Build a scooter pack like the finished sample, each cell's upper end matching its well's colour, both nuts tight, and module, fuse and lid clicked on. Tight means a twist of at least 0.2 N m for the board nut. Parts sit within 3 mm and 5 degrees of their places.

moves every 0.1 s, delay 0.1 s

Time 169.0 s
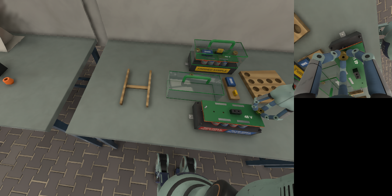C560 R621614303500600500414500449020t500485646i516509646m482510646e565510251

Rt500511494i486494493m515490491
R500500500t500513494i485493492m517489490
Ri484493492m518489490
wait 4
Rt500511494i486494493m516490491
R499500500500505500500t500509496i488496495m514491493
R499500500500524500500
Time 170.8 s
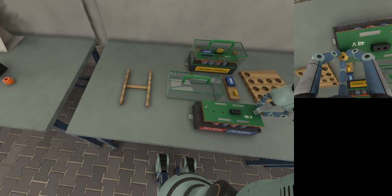C560 R621614302500600500435500576019t500485646i515509646m482510646e565509251

R499500501500556500500
R499500501500556500500
R499500502500556500500
R499501502500556500500
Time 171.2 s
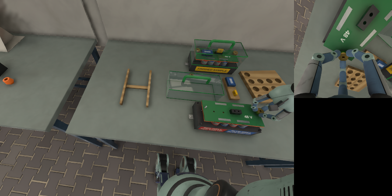C560 R620614302500600500513500599019t500485646i515509646m482510646e565509250

R499500502500556500500
R500500502500556500500
R500500502500556500500
R500500502500556499500
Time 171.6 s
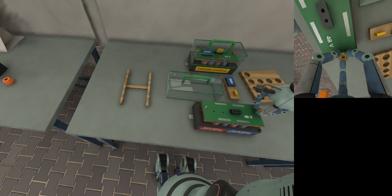C560 R620614303500600500583500556019t500485646i515509646m482510646e565510251

R500501502500556499500
R501500501501556500500
R501500501501556500500
R501500501500556500500
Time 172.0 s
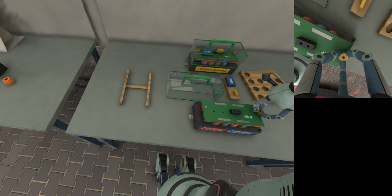C560 R620614303500600500597500476019t500485646i515510646m482510646e565510251

R501500501500556500500
R501500500500556499500
R501500500500556499500
R501500500500556500500
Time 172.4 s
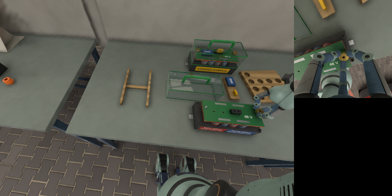C560 R621614304500600500547500412019t500485646i515510646m482511646e565510251

R501500499500556500500
R501500499500557500500
R500500499500552500500
R500500499500533500500
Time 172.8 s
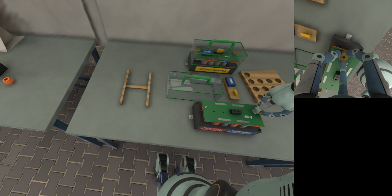C560 R621614303500600500465500406019t500485646i515510646m482511646e566510251

hold
Rt501511495i486494493m517490491
Rt501509496i489496495m515491492
Rt500507497i492497496m511493495
Rt500502499i497499499m504498499
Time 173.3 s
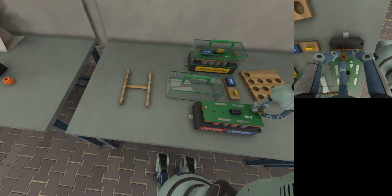C560 R622614303500600500440500420020t500485646i515510646m482511646e566510251

R499501500500495500500t500499500i501500500m499500500
R499501500500476500500t500497500i502501500m497501500
R499501500500456500500t500496500i504502500m496503500
R499501500500446500500t500490499i506504500m494504500
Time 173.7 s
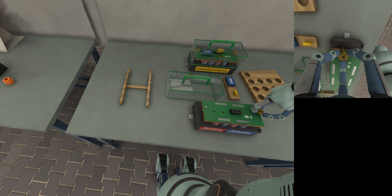C560 R621614303500600500461500408025t500482647i517511646m480511646e566510251

R499501499500444500500t500490499i505502500m497502500
R499501499500444500500t500495500m499500500
R499500500500445500500
R500500500500444500500
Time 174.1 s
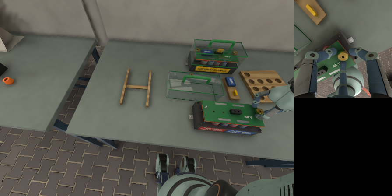C560 R621615303500600500542500409038t500473646i523513646m476514646e565510251

R500500500500444500500
R500500500500445501500
R500500500500444501500
R501500500500444500500
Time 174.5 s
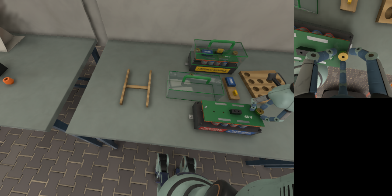C560 R621615303500600500596500471037t500473646i523513646m477513646e565510251

R500500500500445500500
R500500500500444500500
R500500500500444500500
R500500500500444500500
